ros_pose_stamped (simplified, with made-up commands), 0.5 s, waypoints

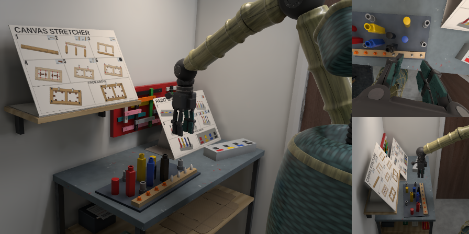R 698 -120 1007, -1 -1 -100, 0 -100 1, 44. Base. Camera -167 715 1368, 71 -65 -25, -66 -75 5
pose: {position: {x: 0.6983, y: -0.1201, z: 1.0075}, orientation: {x: 1.000, y: 0.000, z: -0.005, w: 0.007}}
gripper: {position: 0.0440}
base: {forward: 0.0000, left: 0.0000, turn_left: 0.000}

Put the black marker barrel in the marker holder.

pose: {position: {x: 0.7287, y: -0.0455, z: 0.9627}, orientation: {x: 1.000, y: 0.000, z: -0.003, w: 0.003}}
base: {forward: 0.0001, left: 0.0000, turn_left: 0.000}
